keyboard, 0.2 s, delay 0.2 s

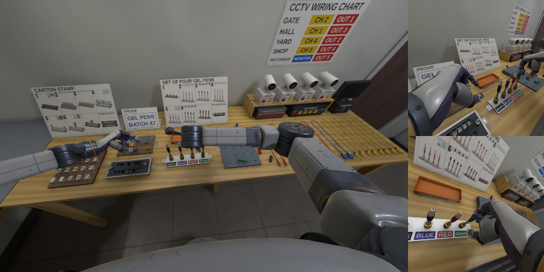R -14 523 397, 1 100 2, 35 -3 94, 27, tips 15 27 125, 25 70 126, 6 68 126, -10 40 66, -22 39 60. L -304 480 374, 72 68 12, -13 31 -94, 10, tips 15 -29 124, 15 -64 125, 7 -44 74, -10 -40 66, -21 -39 60. Base. Head -7 49. Camera 657, 0 75 66, 100 0 0

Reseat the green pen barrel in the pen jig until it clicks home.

R> a1 r2 s2 z23 index 0 -3 1 middle 0 -2 -1
